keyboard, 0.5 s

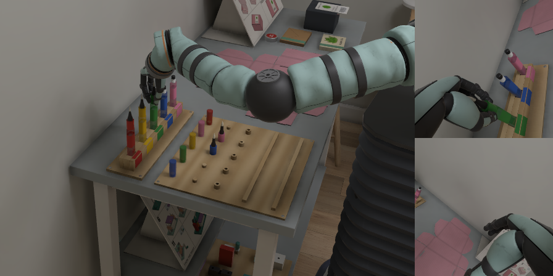R 301 341 1405, 0 100 0, -87 0 50, 81, tips 13 -10 103, 18 89 104, 3 90 105. L -97 652 1128, 0 100 1, 59 1 -81, 6, tips 15 -30 104, 21 -54 105, 5 -44 103. Base. Camera 765, 3 56 83, 100 -5 0

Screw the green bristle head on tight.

L> r3 z14 thumb 1 14 2 index 1 -11 1 middle 0 -11 1
